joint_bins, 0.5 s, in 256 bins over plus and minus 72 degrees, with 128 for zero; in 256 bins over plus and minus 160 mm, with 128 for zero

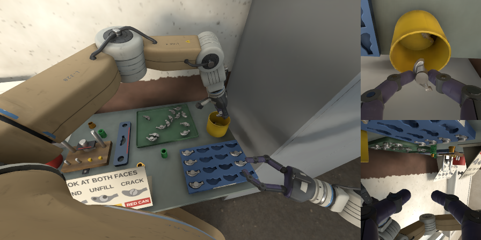R joints 75 58 -115 113 9 27 -32, 341 -93 948, 9 98 -17, -100 9 0, 27, tips 0 -22 146, 0 22 147. L joints 101 4 -100 66 -63 0 18, 549 41 946, 35 -25 -91, 69 72 7, 16, tips 0 16 146, 0 -16 146. Torso joints 479. Base. Head 25 47. Camera 96 31 1347, 62 29 -73, 42 -91 0

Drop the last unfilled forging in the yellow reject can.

128 128 128 128 128 128 128 54 128 128 128 128 128 128 125 129 127 129 130 126 128 1 128 128 128 128 128 128 128 128 128 128 128 128
